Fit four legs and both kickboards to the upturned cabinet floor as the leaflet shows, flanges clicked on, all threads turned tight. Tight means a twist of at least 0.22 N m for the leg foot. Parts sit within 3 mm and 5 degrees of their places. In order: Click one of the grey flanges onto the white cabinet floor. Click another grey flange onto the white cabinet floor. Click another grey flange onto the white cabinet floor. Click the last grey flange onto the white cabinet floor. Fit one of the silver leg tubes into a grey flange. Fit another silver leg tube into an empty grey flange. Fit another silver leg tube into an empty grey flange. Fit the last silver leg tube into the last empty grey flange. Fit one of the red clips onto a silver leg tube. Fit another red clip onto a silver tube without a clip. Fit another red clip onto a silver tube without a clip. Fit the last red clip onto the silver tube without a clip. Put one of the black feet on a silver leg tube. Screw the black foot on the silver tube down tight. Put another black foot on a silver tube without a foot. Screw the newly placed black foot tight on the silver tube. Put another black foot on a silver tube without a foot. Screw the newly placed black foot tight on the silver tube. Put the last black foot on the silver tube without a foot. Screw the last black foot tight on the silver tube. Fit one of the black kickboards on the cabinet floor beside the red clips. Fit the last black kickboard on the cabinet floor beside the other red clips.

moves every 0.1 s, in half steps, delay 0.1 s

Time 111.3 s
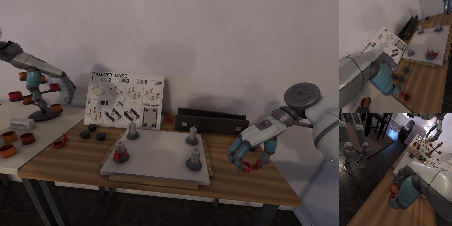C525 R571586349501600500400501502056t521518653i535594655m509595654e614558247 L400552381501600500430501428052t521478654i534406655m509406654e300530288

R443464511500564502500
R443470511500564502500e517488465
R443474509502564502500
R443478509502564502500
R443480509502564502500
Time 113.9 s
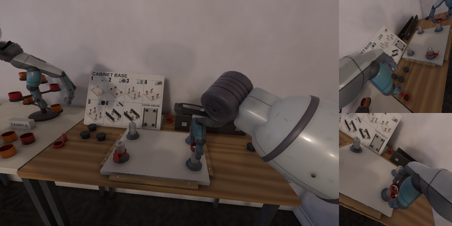C525 R529578357500600500508500600056t521518653i535594655m509595654e611553254 L400552381501600500430501428052t521478654i534406655m509406654e300529288

R500510500
R502510500
R500510500
R500510500
hold
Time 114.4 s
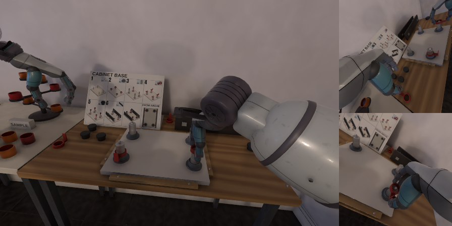C525 R529581357500600500508500600056t521518653i535594655m509595654e611554254 L400552381501600500430501428052t521478654i534406655m509406654e300529288

hold
hold
R500516500
R500534500
R500546500
R500542500
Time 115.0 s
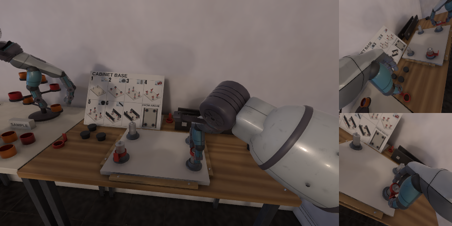C525 R529584357500600500508500600056t521518653i535594655m509595654e611556253 L399552381501600500430501428052t521478654i534406655m509406654e300529288

R500536500e503512491
R500526500
R500514500
hold
hold
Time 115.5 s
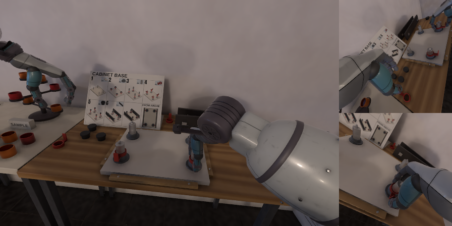C525 R529592357500600500508500600056t521518653i535594654m509595654e611559252 L400552381501600500430501428052t521478654i534406655m509406654e300529288

hold
R500500500500500500500
hold
hold
hold
R500500500
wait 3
Rt501518498i498492499m500492498
Rt500505500i500498500m500498500
Rt500499500i500501500m500501500
hold
Ri500501500m500501500
Rt500499500
Rt500497500i500503500m500503500
Rt500495500i500507500m500506500
Rt500497500i499506500
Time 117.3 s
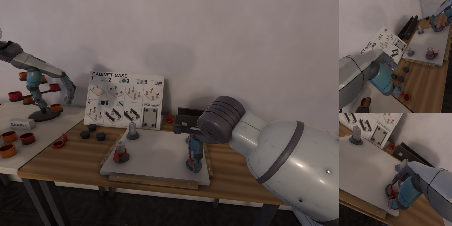C525 R529592357500600501508500600064t521514653i535598655m509599655e611559252 L400552381501600500430501428052t521478654i534406655m509406654e300529288

Rt501500500i499503500m500502500
Rt500501500
hold
Rt500501500
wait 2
R500478500 L492514503500510500500
R502454500 L483530507500522502500
R506422501500498500500 L471558509500536502500
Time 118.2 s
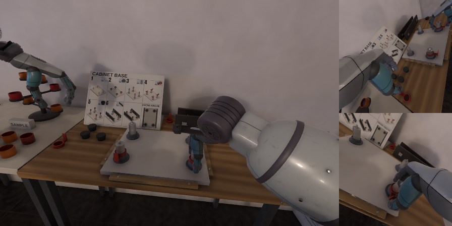C525 R529591357500600500508500600069t521514653i534603655m509602655e611559252 L399552381501600500429501430052t521478654i534406655m509406654e300529288

R517406503498494500500e509450505 L465580512500546500500t500499500
R544400507498486500500 L461600512500552498500
R571408511500476500500t500501500i500498500m500498500 L461604512500552500500
R594426515500470500500t500505500i500495500m500495500 L465600512500548500500
R604438516500466500500m500495500 L473588510500542500500
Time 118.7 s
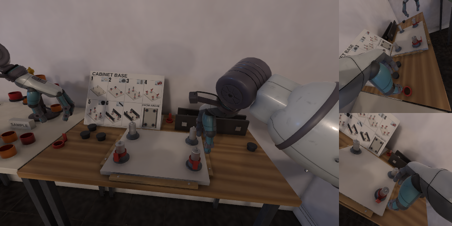C525 R537569358500600500499500600068t521514653i534602655m509602655e614548250 L391573384500600501408500462051t521478654i534406655m509406654e299530286

R610450517500464502500t500504500i500495500m500495500 L479570509500530500500
R614456518500464502500t500504500i500496500m500496500e517482465 L485550506500520502500
R616464518500462500500t500499500i500499500m500499500 L492526501500510502500
R618470517500462500500t500506499i500497499m500497499 L498510500
R616480518500462500500t500501500i500499500m500499500
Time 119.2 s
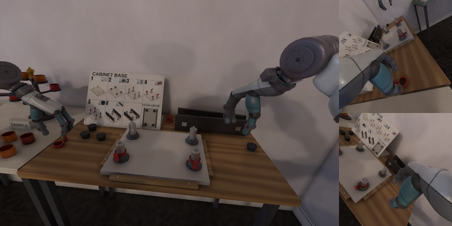C525 R565555362500600500468500595056t522519653i534596655m509595655e618543242 L386589385500600501401500485051t521478654i534406655m509406654e301533290

R612486518500464500500t500503500i500498500m500498500
R592494516500470498500t500500501i500500501m500501500
R569500511500478498500e494492515
R537502506500488498500m500501500
Rt500500499
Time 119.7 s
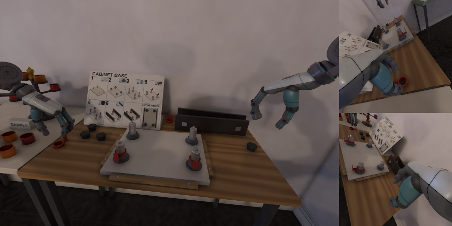C525 R590552366499600500443500582052t522522654i534594655m509594654e618543244 L386589386500600501401500485051t521478654i534406655m509406654e301533290

Ri500500499
hold
hold
L500512498
L499526496
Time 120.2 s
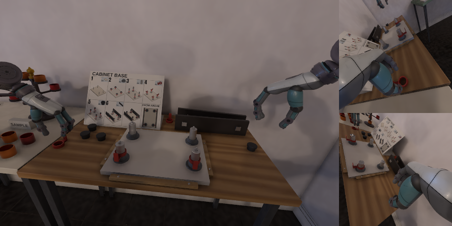C525 R591552367500600500441500581052t522522653i534594654m509595654e617542244 L386589385500600501401500485051t521478654i534406655m509406654e301533290

L499538496500500498500
R500500500 L500542498
L500542498
L500536500t500498500i500502500m500501501
L500528500t500497499m500501500
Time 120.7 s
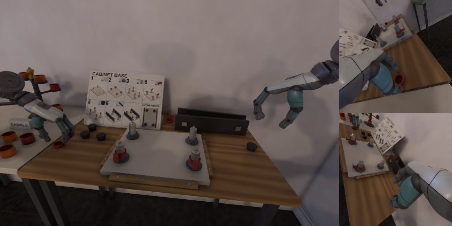C525 R591552367500600500441500581052t522522653i534594654m509595654e617542244 L386598385501600501401501485051t521478654i534406655m509406654e301533289

L500520500t501491499i500505499m500504499
L502510500t500499500i500501500m500502500
Lt500502500
Lt499504500i500498500
Lt500504500
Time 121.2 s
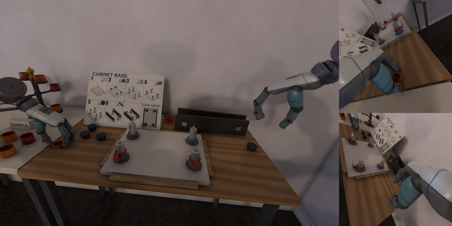C525 R591552366500600500441500581052t522522653i534594654m509595654e617542244 L386602385500600501401500485044t522473653i534409655m509408655e301534290

L498502500
Lt500497500i500504500m500504500
Lt500493500i500508500m500507500
Lt500490500i500511500m500510500
Lt500490500i500505500m500505500
Lt500501500i500501500m500501500
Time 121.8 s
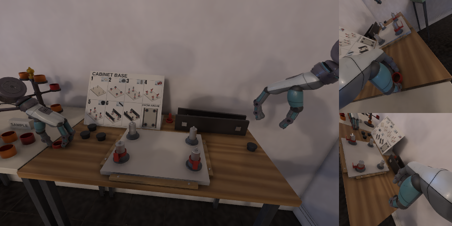C525 R591552367500600500441500581052t522522653i534594654m509595654e617542244 L385602385500600501401500485037t521472653i534415655m509415655e301534290

Lt501492498i499504499m500504498
Lt501483496i498509498m500508497
Lt502476494i498512497m500510496
hold
Lt502476494i499513496m499512496
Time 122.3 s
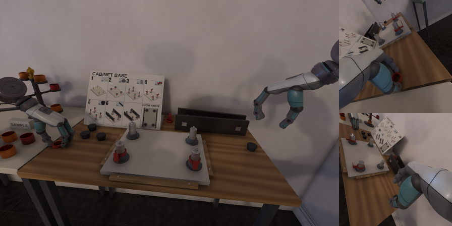C525 R591552367500600500441500581052t522522653i534594654m509595654e617542244 L386602385500600501401501485034t521470653i534416655m509416654e301534290

hold
hold
L506478501
L517454503
L540434510500498500500
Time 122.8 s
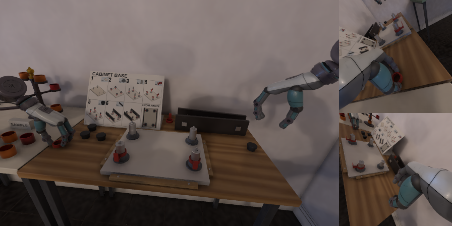C525 R591552367500600500441500581052t522522653i534594654m509595654e617542244 L386599385500600501401501485033t521471653i534417654m508417654e301534290

L563430516
L587432523
L599440527e544526574
L608452527
L612456529
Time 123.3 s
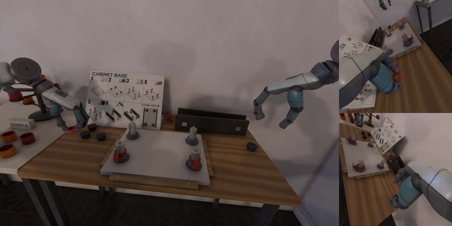C525 R591552367500600500441500581052t522522653i534594654m509595654e617542244 L405583390500600500401500485033t521471653i534417654m508417654e307539301

L614466526500498500500
L616470528
L618476530
L618478530e579512576
L618484530
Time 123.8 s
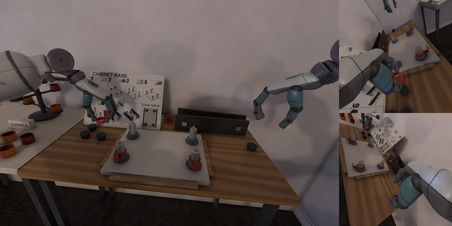C525 R591552367500600500441500581052t522522653i534594654m509595654e617542245 L435575397500600500401500484033t521471653i534417654m508417654e324545321

L616486528502498500500
L609496525
L593504524
L557522515e538508524
L521536505
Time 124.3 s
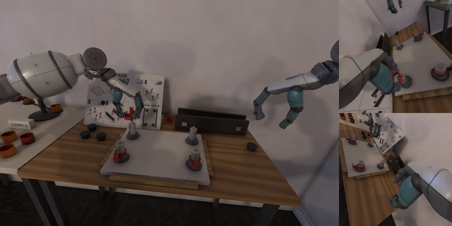C525 R591553367500600500441500581052t522522653i534594654m509595654e617542244 L462573403500600500401500483033t521471653i534417654m508417654e345548338

L498530500
hold
hold
hold
L503500495
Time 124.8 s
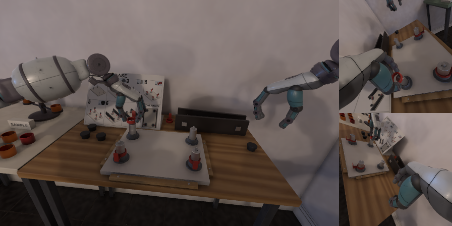C525 R591552367500600500441500581052t522522653i534594654m509595654e617543245 L462578403500600500401500483033t521471653i534417654m508417654e347549339

L505498491500502500500
L505498493
hold
hold
hold
L500502498
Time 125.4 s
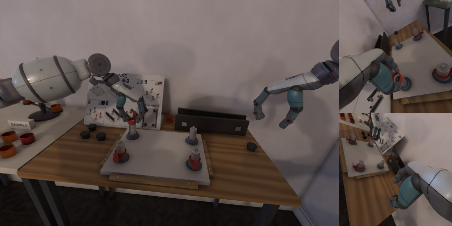C525 R591552367500600500441500581052t522522653i534594654m509595654e617543244 L463578402500600500401500484033t521471653i534417654m508417654e347549339

L500504498502498500500i498512497m500510497
L500508498504498499500
L500510500
L500510500
L500510500
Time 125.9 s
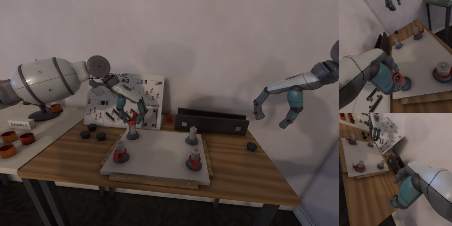C525 R591552367500600500441500581052t522522653i534594654m509595654e617543244 L463579402500600502401501483033t521471653i534417654m509417655e346550338

L500512500
L500512500
L500508500
L500504500
hold
